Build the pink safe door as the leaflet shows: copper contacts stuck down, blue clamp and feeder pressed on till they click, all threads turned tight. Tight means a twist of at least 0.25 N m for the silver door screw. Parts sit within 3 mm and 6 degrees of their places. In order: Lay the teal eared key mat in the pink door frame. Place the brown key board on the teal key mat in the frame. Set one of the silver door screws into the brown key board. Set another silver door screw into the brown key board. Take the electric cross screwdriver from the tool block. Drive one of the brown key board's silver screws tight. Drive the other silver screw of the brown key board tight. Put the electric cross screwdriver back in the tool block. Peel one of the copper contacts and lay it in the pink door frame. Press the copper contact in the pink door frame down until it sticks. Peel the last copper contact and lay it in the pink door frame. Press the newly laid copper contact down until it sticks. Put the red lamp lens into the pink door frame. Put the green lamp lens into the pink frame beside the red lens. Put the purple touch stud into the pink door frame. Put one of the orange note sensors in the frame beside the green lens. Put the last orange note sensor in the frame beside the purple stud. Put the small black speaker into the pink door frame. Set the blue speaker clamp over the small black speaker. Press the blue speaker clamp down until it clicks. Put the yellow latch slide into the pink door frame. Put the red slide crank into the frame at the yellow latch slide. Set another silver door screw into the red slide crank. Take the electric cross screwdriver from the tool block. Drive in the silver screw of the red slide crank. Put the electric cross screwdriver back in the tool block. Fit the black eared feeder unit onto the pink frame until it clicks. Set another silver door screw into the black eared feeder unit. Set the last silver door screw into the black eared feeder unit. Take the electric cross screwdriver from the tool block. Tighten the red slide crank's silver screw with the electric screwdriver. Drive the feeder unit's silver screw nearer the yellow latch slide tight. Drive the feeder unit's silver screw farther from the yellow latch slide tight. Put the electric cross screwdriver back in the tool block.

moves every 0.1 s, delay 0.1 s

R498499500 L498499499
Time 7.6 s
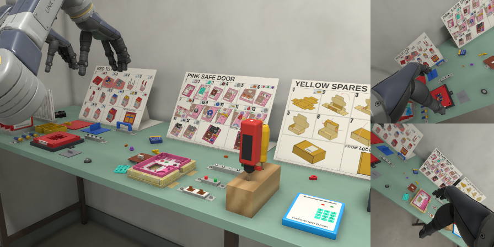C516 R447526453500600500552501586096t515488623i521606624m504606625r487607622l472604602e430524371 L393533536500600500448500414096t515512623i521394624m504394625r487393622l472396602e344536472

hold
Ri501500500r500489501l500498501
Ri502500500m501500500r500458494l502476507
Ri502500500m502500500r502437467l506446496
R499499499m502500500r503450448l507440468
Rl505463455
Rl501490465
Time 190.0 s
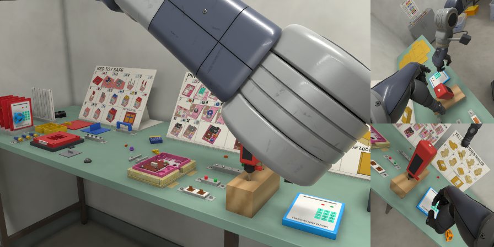C516 R556580403500600500542500591004t518533606i518561608m506544574r490540566l479539559e521518306 L539541433495600497424498564072t515512623i515394624m506457574r490460567l478461560e465477408

Le500506501
Le500512499
Re501501499 Le500517499
R499498499 Le500518501
Le499521502
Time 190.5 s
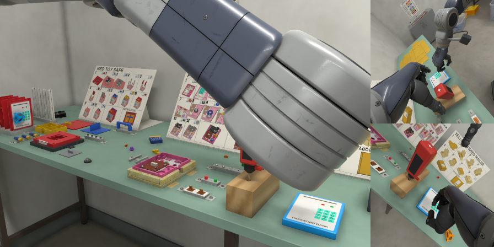C516 R556580403500600500542500591004t518533606i518561608m506544574r490540566l479539559e521519305 L539541433495600497424498564071t515512623i515394624m506457574r490459566l478461560e464483407

Le499521504
Le498520505
Le498520507
Le497519507
Le496518508
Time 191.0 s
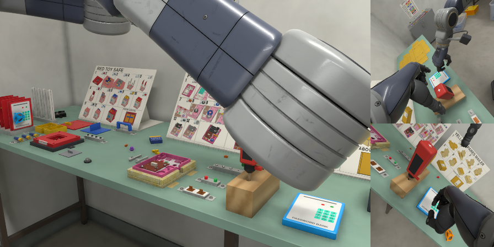C516 R556580403500600500542500591004t518533606i518561608m506544574r490540566l479539559e521519305 L539541433495600497424498565071t515512623i515394624m506457574r490459566l478461560e463495409

Le496517510
Le496516512
Le496514512
Le495514513
Le495513514
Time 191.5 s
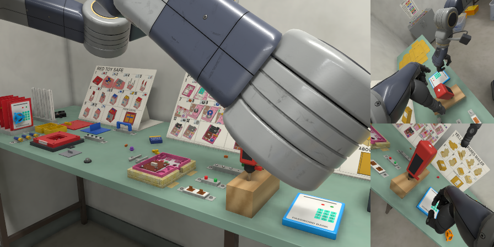C516 R556580403500600500542500591004t518533606i518561608m506544574r490540566l479539559e521519305 L539541433495600498424498564071t515512623i515394624m506457574r490459566l478461560e461503414

Le495512515
Le495510516
Le494509516
Le494507517
Le494506517
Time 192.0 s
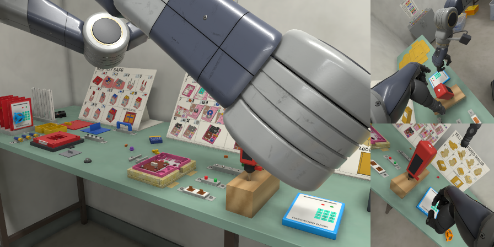C516 R556580403500600500542500591004t518533606i518561608m506544574r490540566l479539559e521519305 L539540433495600498424498564071t515512623i515394624m506457574r490459566l478461560e458510422

Le494505517
L497500498t500496501i500504501e494506515
L491499489500499500500t500489501i500512502e493513503
L483499477501499500500t500488501i500515501
L474501467502499501500t500489499i500514495
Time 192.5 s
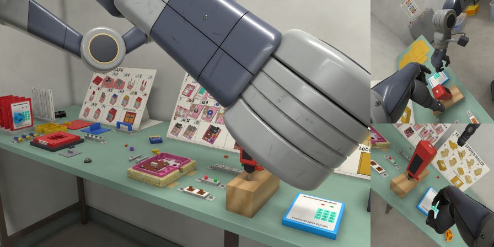C516 R556580403500600500542500591004t518533606i518561608m506544574r490540566l479539559e521519305 L536541429495600498423497564055t515502624i515406626m506457574r490459566l478461560e454517425

L468505465502499502500t500490493i500511488
L464516479502499502500t500488486i501511483
L462527497502499502500t501489484i501510488
L464534512502499502500t501488488i501510494
L469536521502499502500t501488495i501510499
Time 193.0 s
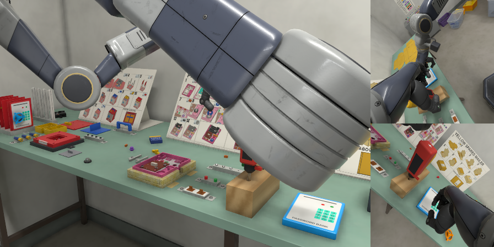C516 R556580403500600500542500591004t518533606i518561608m506544574r490540566l479539559e522519305 L516553423492600503422492562024t516482607i517427608m506457574r490459566l478461560e440536419

L476538525502499502500t501490498i502512500
L483540527502499502500t501491500i500505500
L492541529503499501500t501494500i501505500
L499541530503499501500t500496500i500503500
L503540531502499501500t500502499i501503499
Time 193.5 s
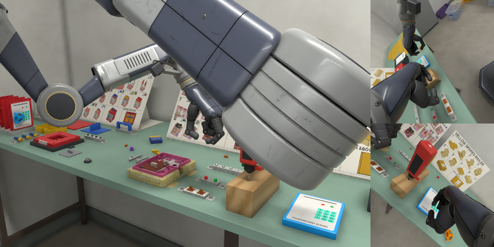C516 R556580403500600500542500591004t518533606i518561608m506544574r490540566l479539559e521519305 L511574437489599506421487560008t517470607i518437608m506457574r490459566l478461560e431542422

L506539532502499501500t501495496i502511495m500500498r500500498l501500498
L507540532503499501500t500498500i500501500m500499500r500501500l501500500
L507538529503499501500t501493498i501506498m500500499r500500499l500500499
L505527521t500500502i499495503m500500501r500500501l500500501
L502515513
